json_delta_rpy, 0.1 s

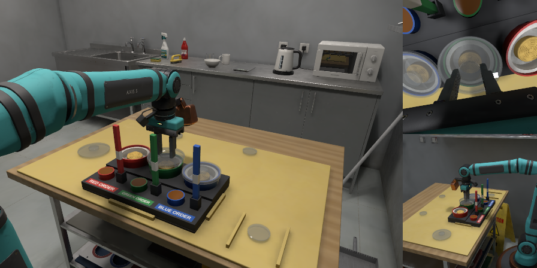R 535 -16 115, 0 0 -100, 11 99 0, 39. Camera -148 -383 527, 86 31 -41, 35 -94 2

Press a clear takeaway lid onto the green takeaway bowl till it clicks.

{"arm": {"grip": 0.33}}
